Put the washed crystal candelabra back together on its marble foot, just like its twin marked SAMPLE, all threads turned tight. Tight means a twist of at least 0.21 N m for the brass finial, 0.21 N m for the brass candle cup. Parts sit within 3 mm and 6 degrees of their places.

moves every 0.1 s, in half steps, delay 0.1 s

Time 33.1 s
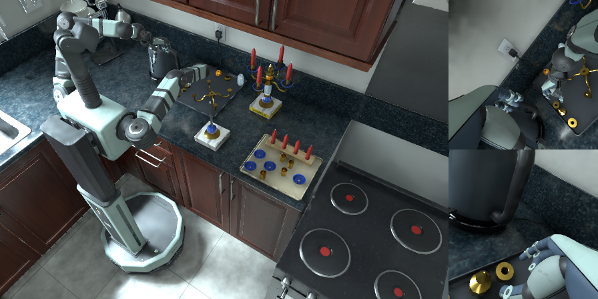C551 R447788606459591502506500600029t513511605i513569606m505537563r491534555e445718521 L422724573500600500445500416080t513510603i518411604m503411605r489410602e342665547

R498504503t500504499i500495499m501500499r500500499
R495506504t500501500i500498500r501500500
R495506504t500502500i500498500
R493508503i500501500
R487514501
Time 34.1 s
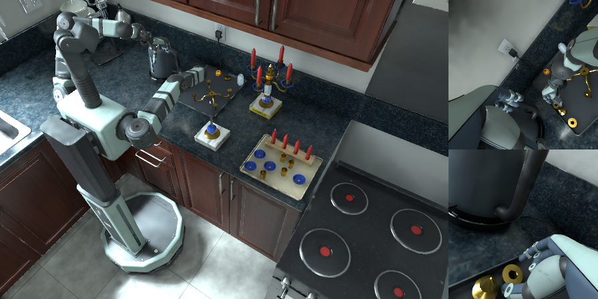C551 R444794609459591502506500600025t513513605i513565605m506537562r491534555e444725522 L422724574500600500445500416080t513510603i518411604m503411605r489410602e342665547

hold
hold
R498500496
R498504496
R498506496
R499506494
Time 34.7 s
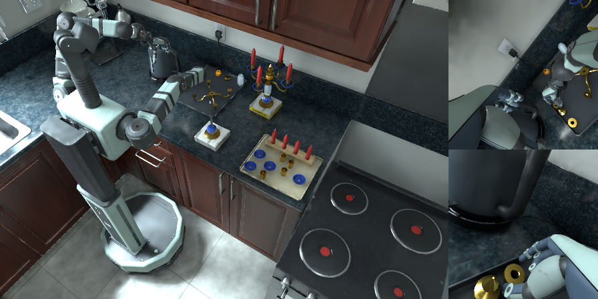C551 R443795609459591502506500600025t513513605i513565605m506537562r491534555e444725522 L422724573500600500445500416080t513510603i518411604m503411605r489410602e342665547

R499506494
R498508496
R498508496
R498506496
R498498496
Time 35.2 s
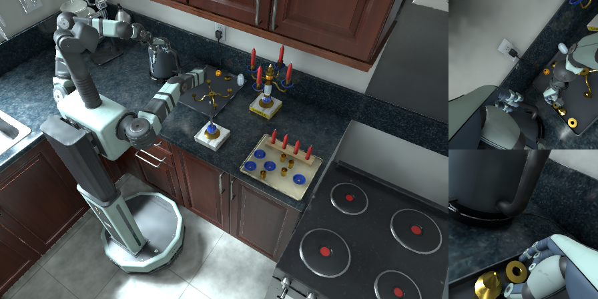C551 R443797609459591503506500600025t513513605i513565605m506537562r491534555e445727522 L422724573500600500445500416080t513510603i518411604m503411605r489410602e342665547

Rt499500500
hold
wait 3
Rt499501500i499499500
R497500493t500505500i500495500
Ri500495500
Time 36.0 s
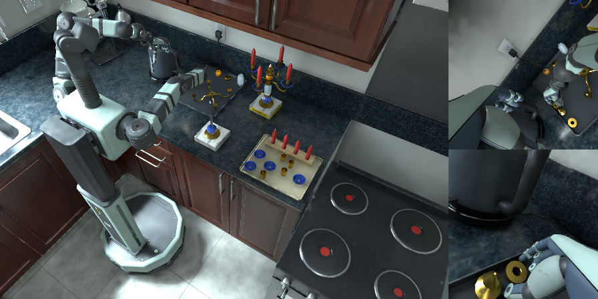C551 R443797609459591502506500600025t513513605i513565605m506537562r491534555e445727522 L422724573500600500445500416080t513510603i518411604m503411605r489410602e342665547

Rt500505500i500495500
Rt500505500i500495500
Rt499505500i500495500
Rt499505500i499500500
Rt499504499i500496499
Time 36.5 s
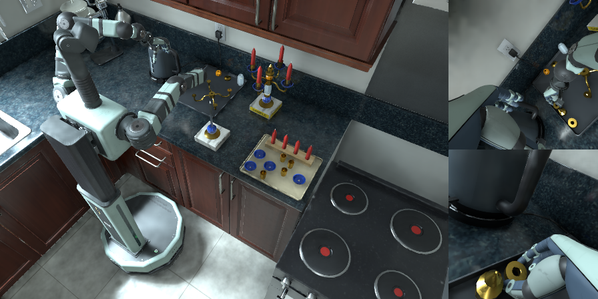C551 R443797609459591502506500600017t513518605i513559606m506537562r491534555e444727522 L422724573500600500445500416080t513510603i518411604m503411605r489410602e342665547

Rt500508498i501492498m500500498r500500498
Rt500510497i502489497m500500497
Rr500500497
Rt500511498m500500497
Rt499506499i500495499r500500498
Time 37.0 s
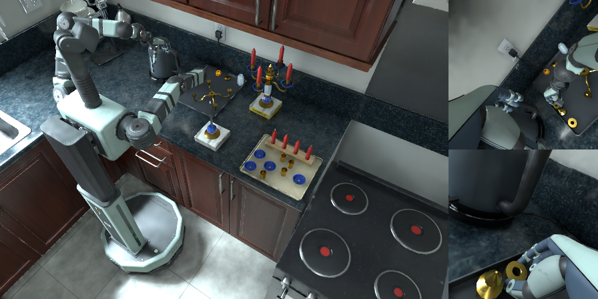C551 R443797609459591502506500600015t514519604i513557605m506537559r491534552e444727522 L422724573500600500445500416080t513510603i518411604m503411605r489410602e342665547

R499494497m500500497r500500498
R498488499
R497478498t500505499i501495499r500501499
R498472492
R512458476501502498500m500500501
R524448458500504500500
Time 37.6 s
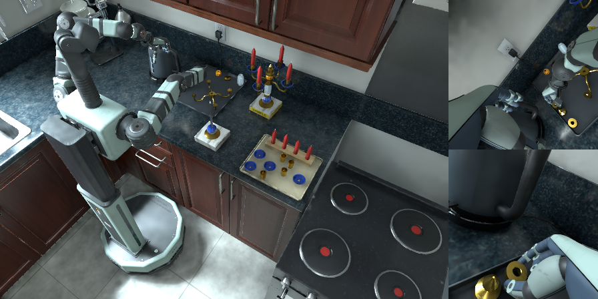C551 R444794609459591502506500600016t512519604i513558605m506537556r491534550e444723522 L422724574500600500445499416080t513510603i518411604m503411605r489410602e342665547

R535442439500506500500t501506499
R544442426500506500500t501505499
R550440420500508500500t501506499
R551442423500508500500t501507499i501494499
R551442423500508500500t501508499i501493499m500500499r500501499
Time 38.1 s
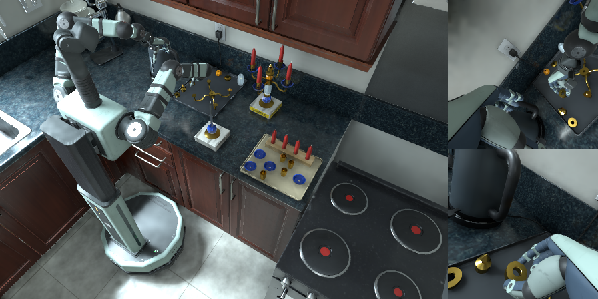C551 R454780593460591505512500599016t513519604i513558605m506537557r491535550e443701517 L422724573500600500445500416080t513510603i518411604m503411605r489410602e342665547

R549444422499506502500t501509498i501492498m500501498r500501498
R547442421499506502500t501509498i501490498m500500498
R549442422497508501500t501510498i501489498m500500498r500501498
R549442422498508499500m500500498
R548444424500508500500t501507499i501493499e511464459
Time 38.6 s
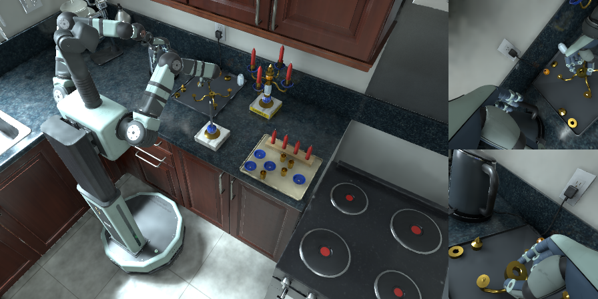C551 R467765573460591508519500598015t513520604i513558605m506537555r491536548e446685506 L422724573500600500445499416080t513510603i518411604m503411605r489410602e342665547

R548442424500508500500t501506499i501494499
R547444425499508502500t501505499i501495499m500500501r500499501
R548444424499506502500m500500502r500499502
R547444421500506500500i500495499m500500503
R543446420500508500500r500499502
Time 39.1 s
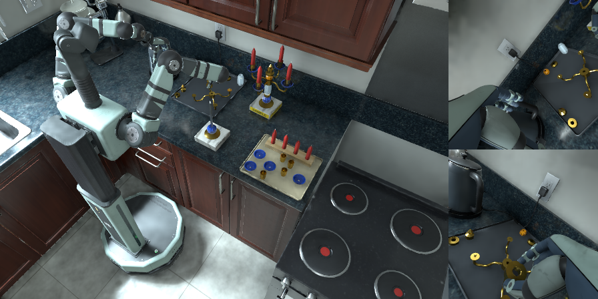C551 R481750554460591511526500597016t513519604i513558606m506537554r491536548e449675493 L422724573500600500445499416080t513510603i518411604m503411605r489410602e342665547

R535450417500508500500
R528454415498508499500
R518458410498508499500
R508464404500508500500
R501468401499508502500
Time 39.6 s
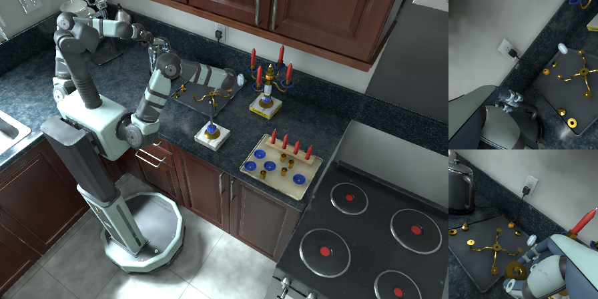C551 R491737529462591514534500594016t514519604i512558606m506537556r491535550e449666475 L422724573500600500445499416080t513510603i518411604m503411605r489410602e342665547

R497474406499506502500
R495478416500506500500t500506499i501493498e488486465
R496484439t500507499i501492498m500500499r500501499
R496490463498502499500i501494499
R497494483t500506499i501495499
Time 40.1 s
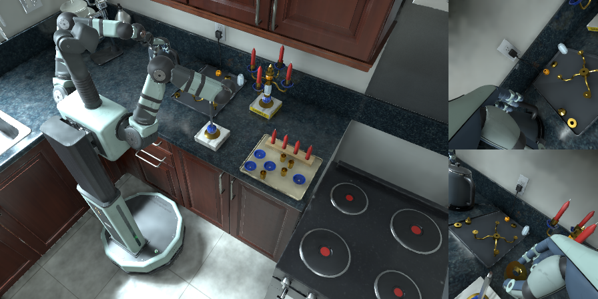C551 R491731509462591517539499592016t513519605i512558605m506537556r491535550e445662467 L422724573500600500445500416080t513510603i518411604m503411605r489410602e342666547

Rt500505499
R496498499m500500501r500499501
hold
R494498501
R485500504
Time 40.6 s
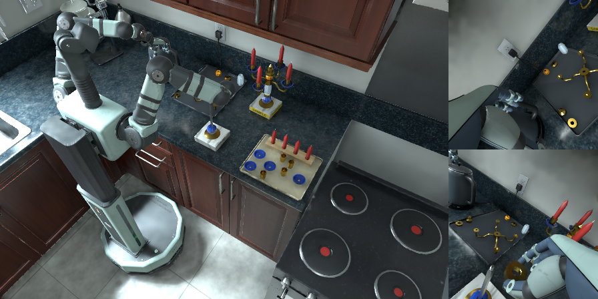C551 R491731507462591516539500592016t513519605i513558605m506537556r491535550e445662466 L422724573500600500445499416080t513510603i518411604m503411605r489410602e342666547

R474504509
R465506512
R462506513500500500500
R469504510
R478502507
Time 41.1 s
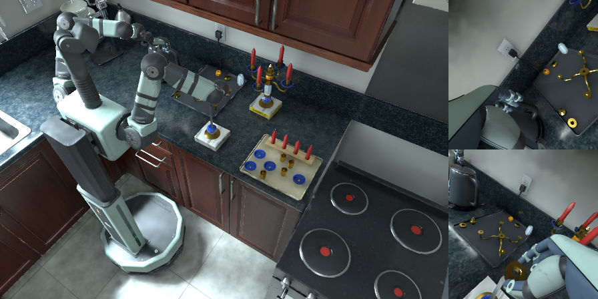C551 R484733510462591516539500592016t513519605i513558605m506537556r491535550e440660469 L422724573500600500445500416080t513510603i518411604m503411605r489410602e342666547

R489506502
R496512499
R498520499
R497528501
R496546499
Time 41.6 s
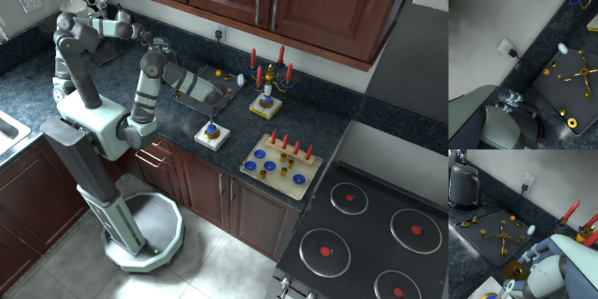C551 R482736510462591516539500592016t513519605i513558605m506537556r491535550e439660470 L422724573500600500445500416080t513510603i518411604m503411605r489410602e342666547

R497562498
R498570499
R498572499
R497572498
R496572499e547536527
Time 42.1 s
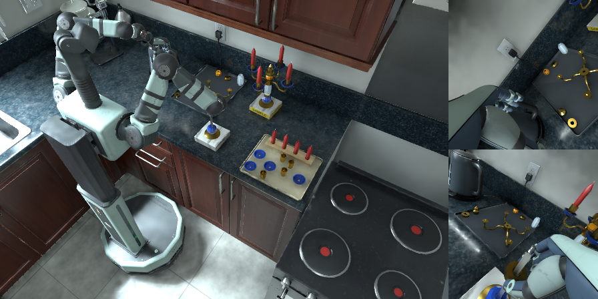C551 R483754510462591516539500592016t513519605i513558605m506537556r491535550e448665475 L422724573500600500445500416080t513510603i518411604m503411605r489410602e342666547

R496572499
R496570499
R497562498
R497552498
R497532498
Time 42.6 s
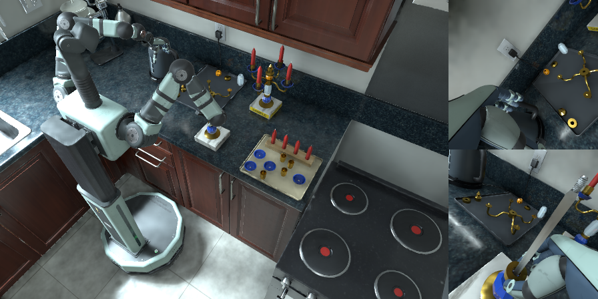C551 R482772510462591516539500592016t513519604i513558605m506537556r491535550e460675480 L422724573500600500445500416080t513510603i518411604m503411605r489410602e342665547

R496516499
R496504499
hold
R498500499t502506499
Rt502505499
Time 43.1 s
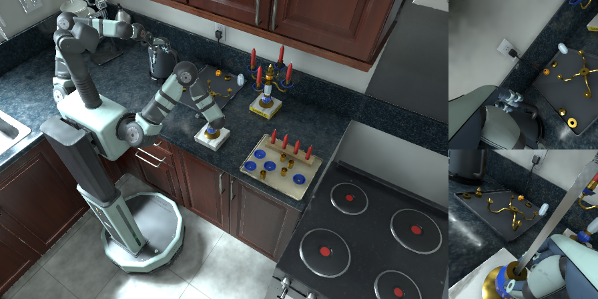C551 R482776510462591516539500592016t513519604i513558605m506537556r491535550e463678481 L422724573500600500445500416080t513510603i518411604m503411605r489410602e342665547

Rt501504499i500496499
Rt499501500i500499500
Rt499500500i500501500
Rt499499500
Ri500501500
Rt499499500i500501500
Rt500497500i500503500
Rt500494500i500507500m500500502r500500502
Rt500492500i500509500m500500504r500499503
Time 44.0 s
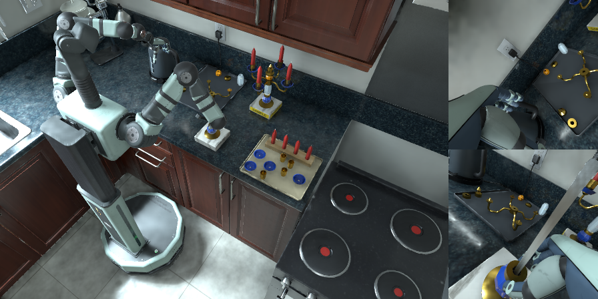C551 R482776510462591516539500592020t513517604i513561605m506537556r491535550e463678481 L422724573500600500445500416080t513510603i518411604m503411605r489410602e342665547

Rm499500504r500499504
Rm499500503
Rm500500502r500500502
hold
Rm500500501
hold
R499490497
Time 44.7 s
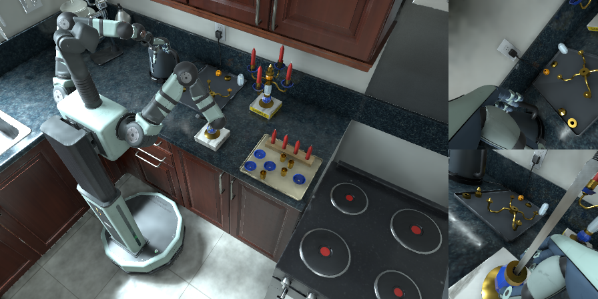C551 R482776510462591516539500592032t513509604i512570605m505537562r491534555e463678481 L422724573500600500445500416080t513510603i518411604m503411605r489410602e342665547

R503480495
R510466492
R517458490500502500500
R527462482500510500500
R536476476500520500500
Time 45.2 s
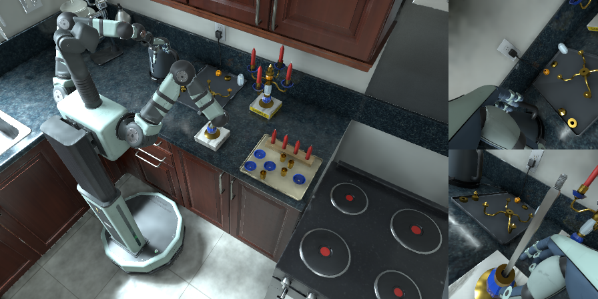C551 R486769509462591517541500591032t513509604i512570605m505537562r491534555e461675478 L422724573500600500445500416080t513510603i518411604m503411605r489410602e342665547

R542488471500528500500
R544496468500532500500
R542500468500530500500
R535498473500526500500
R523498482500518500500
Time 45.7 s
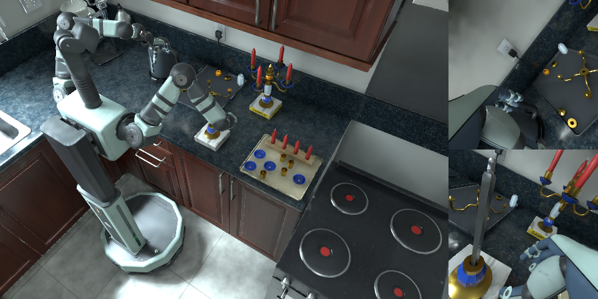C551 R498767501467591526562500578032t513509604i512570605m505537562r491534555e462673473 L422724573500600500445500416080t513510603i518411604m503411605r489410602e342665547

R514498487499510497500
hold
R498498499500502500500
hold
hold
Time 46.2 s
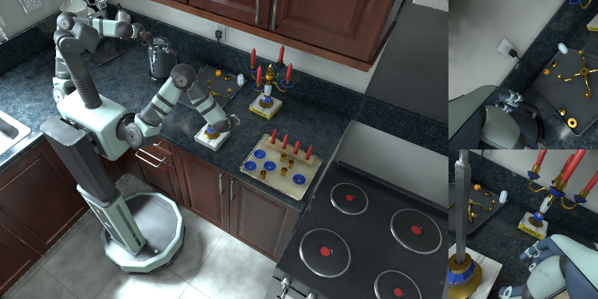C551 R501767499469591528568500573032t513509604i512570605m505537562r491534555e462673471 L422724573500600500445500416080t513510603i518411604m503411605r489410602e342665547

hold
hold
R496498499
R494498501e499504512
hold
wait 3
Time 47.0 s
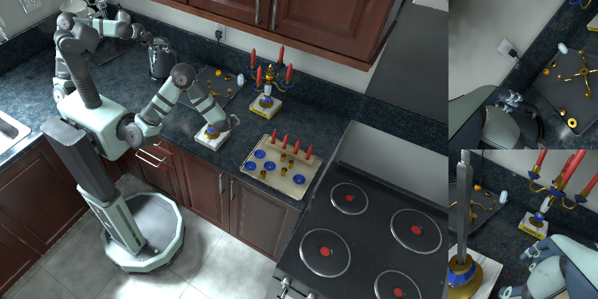C551 R501767500469591528568500574032t513509604i512570605m505537562r491534555e462674472 L422724573500600500445499416080t513510603i518411604m503411605r489410602e342666547

B498497495
B493488482
B486476464
B480466449
B476461440
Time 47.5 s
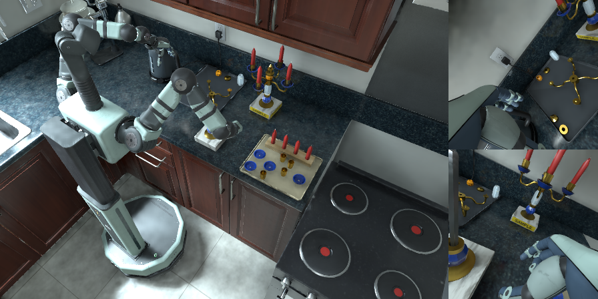C551 R505766485472591529573500569032t513509604i512570605m505537562r491534555e465674462 L432725564500600499439499420080t513510603i518411604m503411605r489410602e349665543

B476460439
B478464446
B484474461
B492487480
B502494488
